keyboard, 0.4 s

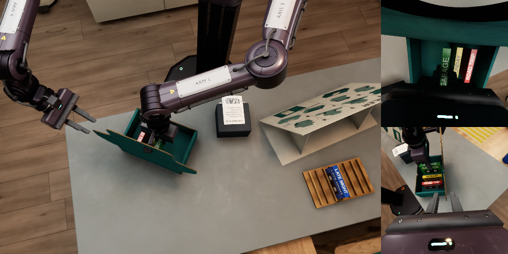R -311 845 295, 62 74 -25, -38 0 -93, 28. L -100 965 284, -3 100 -8, -93 0 37, 16. Base. Camera 1075, 0 95 32, 100 0 0

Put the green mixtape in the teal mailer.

L> f44 z12
